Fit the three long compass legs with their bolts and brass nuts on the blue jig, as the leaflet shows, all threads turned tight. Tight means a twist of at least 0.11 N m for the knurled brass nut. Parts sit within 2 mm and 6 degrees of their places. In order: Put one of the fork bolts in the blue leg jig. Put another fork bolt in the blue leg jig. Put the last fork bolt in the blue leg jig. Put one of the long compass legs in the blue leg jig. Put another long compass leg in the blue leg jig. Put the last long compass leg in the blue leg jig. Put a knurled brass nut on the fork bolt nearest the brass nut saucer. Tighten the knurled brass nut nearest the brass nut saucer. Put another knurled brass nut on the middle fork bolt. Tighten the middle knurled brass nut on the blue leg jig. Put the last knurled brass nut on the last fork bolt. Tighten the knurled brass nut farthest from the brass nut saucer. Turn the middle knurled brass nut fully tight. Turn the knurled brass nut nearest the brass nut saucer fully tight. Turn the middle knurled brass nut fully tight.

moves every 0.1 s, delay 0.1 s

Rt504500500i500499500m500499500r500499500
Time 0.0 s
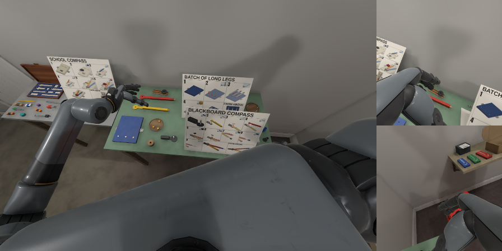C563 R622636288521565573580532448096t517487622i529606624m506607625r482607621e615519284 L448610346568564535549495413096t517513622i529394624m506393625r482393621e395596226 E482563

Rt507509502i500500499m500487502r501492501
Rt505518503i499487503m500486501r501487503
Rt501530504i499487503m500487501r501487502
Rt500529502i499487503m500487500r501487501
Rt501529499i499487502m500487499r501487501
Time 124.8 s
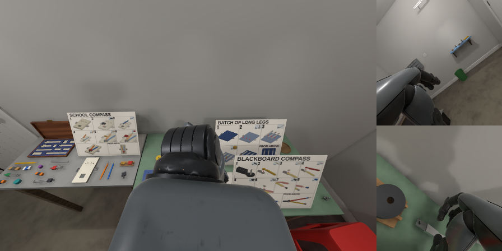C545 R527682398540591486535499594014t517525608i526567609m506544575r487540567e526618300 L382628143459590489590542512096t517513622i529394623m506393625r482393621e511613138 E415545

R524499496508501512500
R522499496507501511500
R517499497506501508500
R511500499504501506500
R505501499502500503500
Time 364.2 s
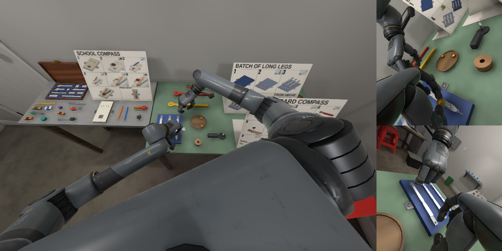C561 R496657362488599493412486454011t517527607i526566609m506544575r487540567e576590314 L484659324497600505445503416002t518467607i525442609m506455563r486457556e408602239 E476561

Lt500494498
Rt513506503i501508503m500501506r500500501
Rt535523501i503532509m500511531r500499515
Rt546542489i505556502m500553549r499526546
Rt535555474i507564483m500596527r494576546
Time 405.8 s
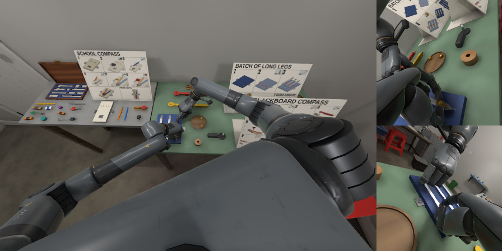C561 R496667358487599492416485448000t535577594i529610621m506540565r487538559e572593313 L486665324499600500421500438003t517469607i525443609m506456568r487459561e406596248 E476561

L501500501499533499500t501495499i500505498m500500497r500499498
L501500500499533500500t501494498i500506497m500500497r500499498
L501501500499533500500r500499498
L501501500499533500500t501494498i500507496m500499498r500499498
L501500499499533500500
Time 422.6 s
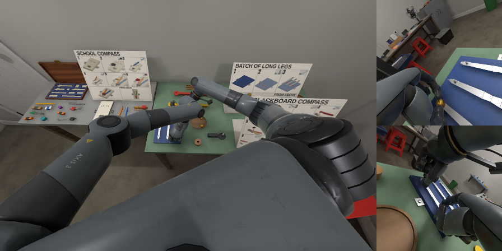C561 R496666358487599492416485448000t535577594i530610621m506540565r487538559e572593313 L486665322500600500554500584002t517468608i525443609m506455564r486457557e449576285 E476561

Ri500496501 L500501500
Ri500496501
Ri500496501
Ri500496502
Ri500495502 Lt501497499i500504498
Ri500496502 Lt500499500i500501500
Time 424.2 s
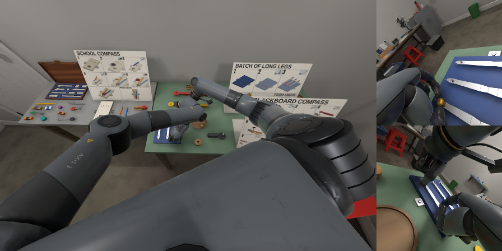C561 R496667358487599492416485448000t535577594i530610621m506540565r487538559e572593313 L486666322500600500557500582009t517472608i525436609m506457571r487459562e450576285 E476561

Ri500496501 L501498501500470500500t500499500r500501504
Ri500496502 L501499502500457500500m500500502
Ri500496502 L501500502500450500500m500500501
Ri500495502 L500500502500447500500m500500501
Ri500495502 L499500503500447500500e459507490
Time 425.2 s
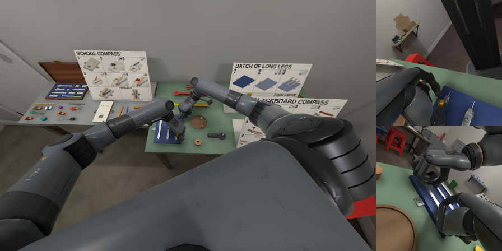C561 R496667358487599492416485448000t535577594i530610620m506540565r487538559e572593313 L487665324499600500408499538008t517471608i525436609m506456575r487460566e416584271 E476561

Ri500495502 L498500501501448500500
Ri500495502 L498500500501451500500
Ri500496502 L499500500501453499500
Ri500496502 L500500499501454499500
Ri500496501 L500500499502455499500e510542450
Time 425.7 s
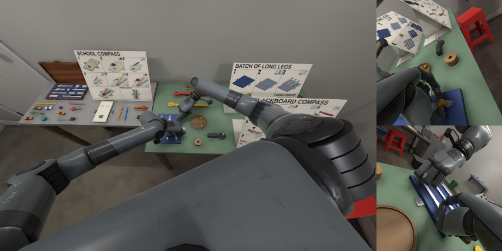C561 R496667358487599492416485448000t535577594i530610621m506540565r487538559e572593313 L486665324499600498413499450008t517471608i525436609m506456575r487460566e405592252 E476561

Ri500496501 L499501499502459500500
Ri500496501 L499501499501466501500
Ri500496501 L500500500501480501500
Ri500496501 L501501500502492501500
Ri500496501
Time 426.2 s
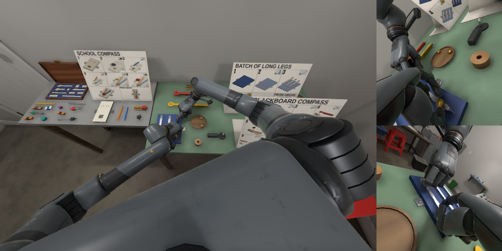C561 R496667358487599492416485448000t535577594i530610620m506540565r487538559e572593313 L485665324500600499448500415008t517471608i525436609m506456575r487460566e412606237 E476561

Ri500496502 L500500500
Ri500495502 Li500502500
Ri500496502 Lt500496500i499506500
Ri500496502
Ri500496502 Li499506499
Ri500496501 Lt500502500i499506500
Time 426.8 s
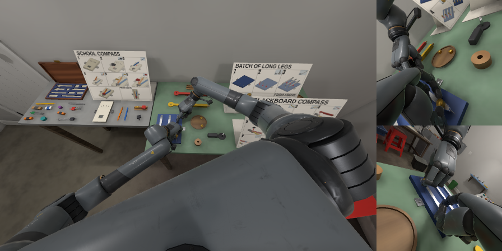C561 R496667358487599492416485448000t535577594i530610621m506540565r487538559e572593313 L485665324500600500448500414004t517469608i525441610m506456575r487460566e413606236 E476561

Ri500496501 Lt501500499i500502499
Ri500496501 Lt501496498i500503497m500500497r500500498
Ri500496501 Lr500500497
Ri500496502 L500500500500501499500i500503499m500500497
Ri500496502 L500500500500506499500i500504499m500500497r500500497
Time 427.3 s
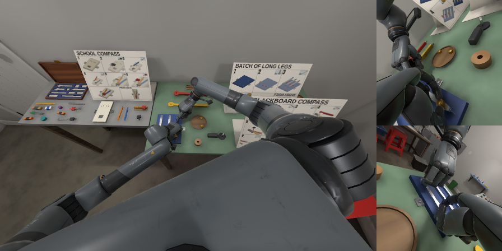C561 R496667358487599492416485448000t535577594i530610620m506540565r487538559e572593313 L485665324500600500448500415003t517469607i525443609m506456572r487460564e413606236 E476561

Ri500496502 L500500501499514500500m500500497r500500497
Ri500496501 L501500501499522500500m500500497
Ri500496501 L501500501500529500500i500504498m500500497r500499498
Ri500496501 L501500501500532500500t501496499m500500497r500499498
Ri500496501 L501500501499533500500t501495498i500505497m500500497r500499498
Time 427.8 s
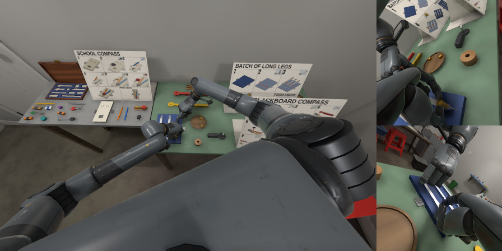C561 R496667358487599492416485448000t535577594i530610621m506540565r487538559e572593313 L486665324500600500425500434002t517469607i525443609m506456568r487459561e407598245 E476561

Ri500496501 L502500500499533500500t501494498i500506497r500499498
Ri500496502 L501501500499533500500i500506496m500499498r500499498
Ri500496502 L501500500499533499500t501493498i500507496m500499498r500499498
Ri500496502 L501500500499534499500
Ri500496502 L502500500499534500500
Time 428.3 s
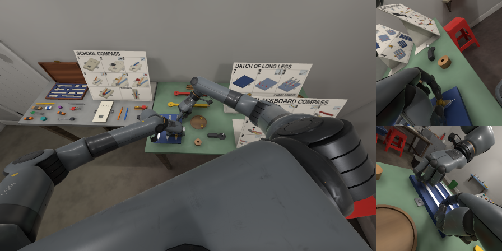C561 R496667358487599492416485448000t535577594i530610621m506540565r487538559e572593313 L486665324500600500400500496003t517468607i525443609m506455564r486457557e408582266 E476561

Ri500496501 L502500499499533500500
Ri500496501 L502500499499533500500
Ri500496501 L502500499500534500500
Ri500496501 L501500499500534500500
Ri500496502 L501500499499533500500
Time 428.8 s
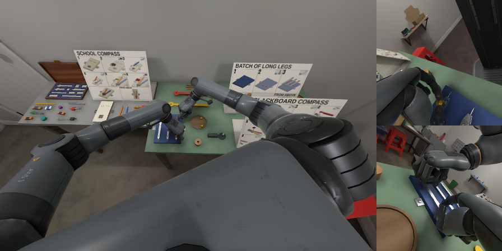C561 R496667358487599492416485448000t535577594i530610620m506540565r487538559e572593313 L487665323500600501413500549002t517468607i525443609m506455564r486457557e418582274 E476561

Ri500496502 L501500499499533500500
Ri500496502 L501500499499533501500
Ri500496501 L501500499500533501500e534493513
Ri500496501 L501501498500534500500
Ri500496501 L501501498500534500500
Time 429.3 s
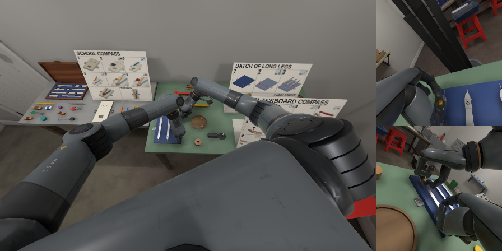C561 R496667358487599492416485448000t535577594i530610621m506540565r487538559e572593313 L487666323500600500463500593002t517468607i525443609m506455564r486457557e438579282 E476561

Ri500496501 L500500499500533501500
Ri500496502 L500500499500533501500
Ri500496502 L500501499500534501500
Ri500496502 L500501499500534501500e515494503
Ri500496501 L500500499500533501500
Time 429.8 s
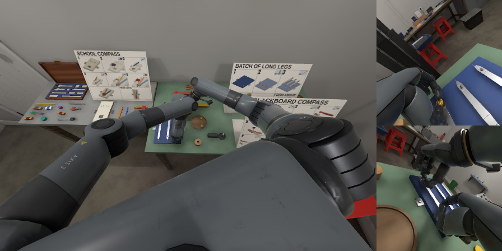C561 R496667358487599492416485448000t535577594i530610621m506540565r487538559e572593313 L486666322501600500517500598002t517468607i525443609m506455564r486457557e447578284 E476561

Ri500496501 L500501499500528500500
Ri500496501 L500501499500522500500
Ri500496502 L500501499500513500500
Ri500496502 L501501500500505501500
Ri500496502
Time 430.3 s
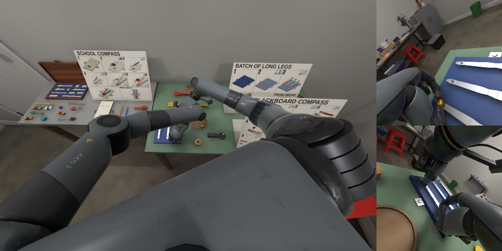C561 R496667358487599492416485448000t535577594i530610620m506540565r487538559e572593313 L486666322500600500558500581002t517468607i525443609m506455564r486457557e449575285 E476561

Ri500496501
Ri500496501 Lt500495498
Ri500496501 Lt500498499i500503498
Ri500496501 Lt500501500i500499500
Ri500496501
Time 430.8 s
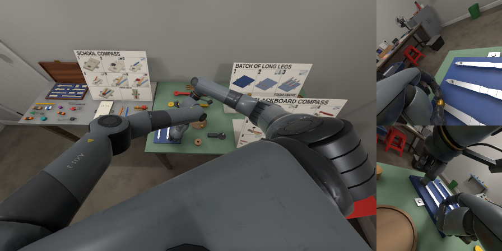C561 R496667358487599492416485448000t535577594i530610620m506540565r487538559e572593313 L486666322500600500559500581003t517468607i525443609m506455564r486457557e450576285 E476561

Ri500496502 Lt500502500i500498500
Ri500495502 L500500500t500502500i500498500
Ri500496502 Lt500504500i500496500
Ri500496502 Lt500503500
Ri500496502 Lt500501500i500496500m500501503r500501503
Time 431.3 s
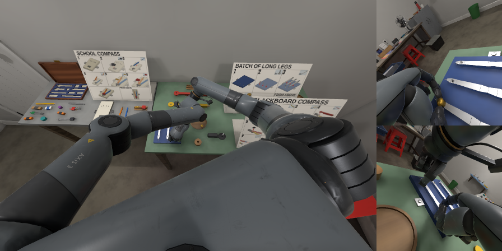C561 R496667358487599492416485448000t535577594i530610621m506540565r487538559e572593313 L486666321500600500559500581009t517472607i525439610m506455564r486457557e450576285 E476561

Ri500495501 Lt500499500m500500506r500502506
Ri500496501 Lm500500506r500502507
Ri500496501 L500499500500491500500m500500506r500501505
Ri500496502 L501498501500478500500i500500499m500500505r500500504
Ri500496502 L501499501500464499500m500501504
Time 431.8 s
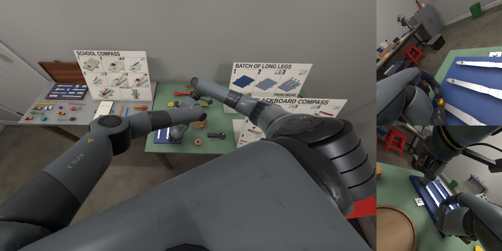C561 R496667358487599492416485448000t535577594i530610620m506540565r487538559e572593313 L486665322499600500551500586009t517472607i526436610m506456571r487460564e450576285 E476561

Ri500496502 L501500502500453499500r500500502
Ri500495501 L500500503500448500500
Ri500496501 L500500503500447500500m500500501
Ri500496501 L500500502500447499500e456508488
Ri500496502 L499500502500446499500
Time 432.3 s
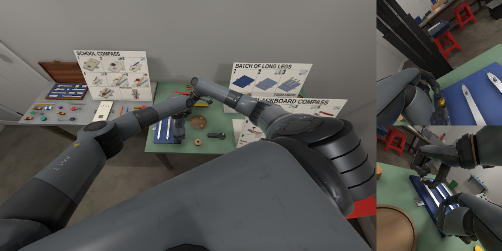C561 R496667358487599492416485448000t535577594i530610620m506540565r487538559e572593313 L487665322499600500474499597009t517472607i526436609m506457575r487459567e440580282 E476561

Ri500496502 L498500503500446500500
Ri500495502 L498500503500447499500e451509472
Ri500495501 L498500502501447499500
Ri500495501 L498500501501446500500
Ri500496501 L498500500501448500500
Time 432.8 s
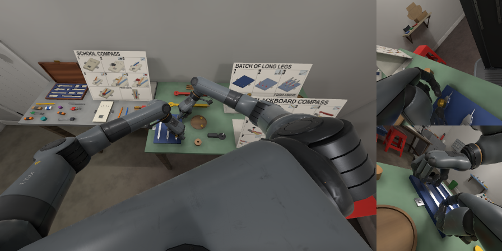C561 R496667358487599492416485448000t535577594i530610620m506540565r487538559e572593313 L486665324499600500402499521009t517472607i526436609m506456575r487459567e411585266 E476561

Ri500496502 L498500500501450499500
Ri500495502 L499500499501452499500
Ri500496502 L500500499502452499500e504540449
Ri500496502 L500500499502455499500
Ri500496502 L499501499501462500500
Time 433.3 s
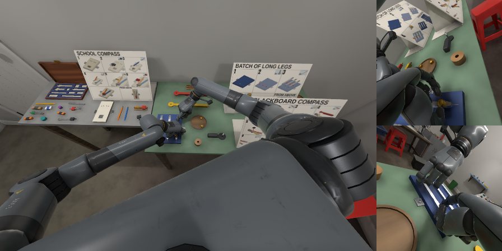C561 R496667358487599492416485448000t535577594i530610621m506540565r487538559e572593313 L485665324500600499424499435009t517472607i526436609m506456575r487459567e408600243 E476561

Ri500495501 L499501500501473501500
Ri500497501 L500501500501487501500
Ri500496501
Ri500496501
Ri500495501 L500500500
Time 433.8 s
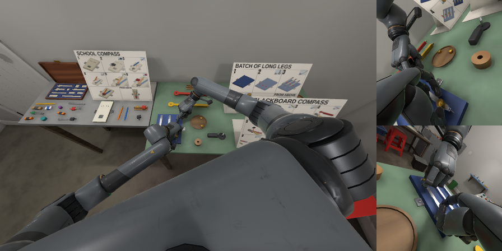C561 R496667358487599492416485448000t535577594i530610621m506540565r487538559e572593313 L485665324500600499448500414009t517472607i526436609m506456575r487459567e413606236 E476561

Ri500496501 Lt500496500i499505500
Ri500495502
Ri500495502
Ri500495502 Lt500501500i499505500
Ri500495502 Lt500503500
Ri500495502 Li500501500
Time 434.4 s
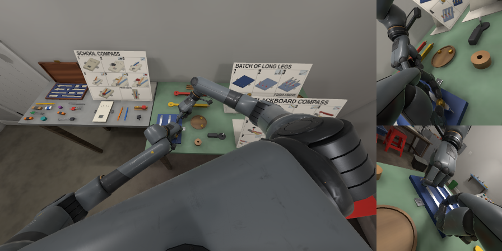C561 R496667358487599492416485448000t535577594i530610620m506540565r487538559e572593313 L485665324500600500448500415004t517469607i525442609m506456575r487459567e413606236 E476561

Ri500496502 Lt501497499i500503498m500500499r500500499
Ri500496502 Lt501493498i499505497m500500497r500500497
Ri500495502 L500500500500503500500t501494498i500504497
Ri500495502 L500500501500510500500i500505498m500500497r500500497
Ri500495502 L501500501500517500500m500500497r500500497
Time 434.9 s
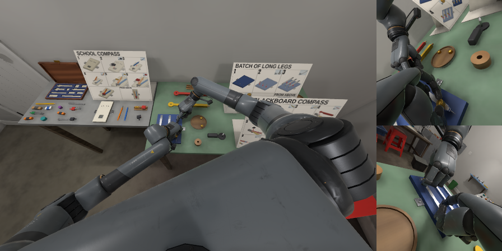C561 R496667358487599492416485448000t535577594i530610621m506540565r487538559e572593313 L485665324500600500447500416002t517468607i525443609m506456573r487459564e413606237 E476561

Ri500496501 L501500501500524500500i500506497m500500497r500500497
Ri500496501 L501501501500528499500t501494498i500507496m500500497r500500497
Ri500496501 L501501501499530499500i500506497m500500497r500500497
Ri500496501 L501500500499530500500t501493498i500507496m500500497
Ri500496501 L501500500499530500500t501492497i499508495m500500497r500499498
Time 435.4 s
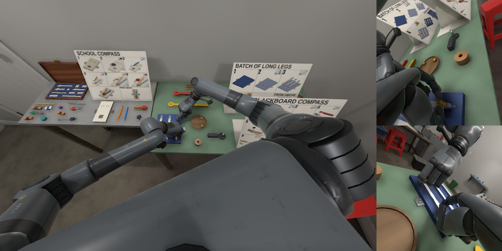C561 R496667358487599492416485448000t535577594i529610621m506540565r487538559e572593313 L486665324500600500415500447002t517469607i525443609m506456568r487459560e405594250 E476561

Ri500496502 L501500500499530500500t501491497i499509495m500500497r500499498
Ri500496502 L501501500499530500500t501490496i499510494m500499498
Ri500496502 L502501500499530499500t502488495i499512493m500499498r500499499
Ri500496502 L502500500499530499500
Ri500496501 L501501499499530500500
